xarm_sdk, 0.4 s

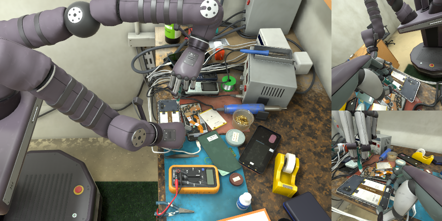R 644 11 797, 1 50 -87, 100 1 2, 40, tips 15 2 134, 15 80 135, 7 35 80, -9 32 70, -22 32 62. L 674 111 885, -8 -5 -100, 52 85 -9, 3, tips 15 -33 139, 24 -49 140, 7 -54 141, -9 -29 61, -22 -33 54. Camera 605 -506 1549, 3 63 -78, 100 -4 1
right.set_servo_cartesian([643.6, 11.5, 797.2, 178.6, -30.1, 91.3])
right.set_gripper_position(298)
right.move_thumb(15.0, 2.2, 133.6)
right.move_index(15.2, 79.6, 134.6)
right.move_middle(6.8, 34.7, 79.9)
right.move_ring(-8.9, 32.1, 70.0)
right.move_little(-22.4, 32.0, 62.0)
left.set_servo_cartesian([674.1, 110.7, 885.4, -175.1, -2.2, 148.5])
left.set_gripper_position(23)
left.move_thumb(15.0, -33.2, 139.0)
left.move_index(23.7, -49.0, 139.8)
left.move_middle(6.6, -53.5, 140.7)
left.move_ring(-8.8, -29.1, 61.4)
left.move_little(-22.0, -33.4, 54.1)

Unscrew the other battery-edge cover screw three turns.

right.set_servo_cartesian([643.0, 11.7, 794.3, 178.9, -30.0, 91.2])
right.set_gripper_position(311)
right.move_thumb(14.9, 2.8, 133.6)
right.move_index(14.2, 84.7, 135.7)
right.move_middle(6.9, 34.7, 80.0)
right.move_ring(-8.9, 32.2, 69.4)
right.move_little(-22.4, 32.1, 61.8)
left.set_servo_cartesian([675.6, 110.7, 879.5, -175.1, -2.3, 148.5])
left.set_gripper_position(0)
left.move_thumb(16.0, -40.7, 137.0)
left.move_index(22.5, -46.3, 138.5)
left.move_middle(6.1, -47.6, 138.0)
left.move_ring(-8.8, -29.0, 61.4)
left.move_little(-22.0, -33.2, 54.6)
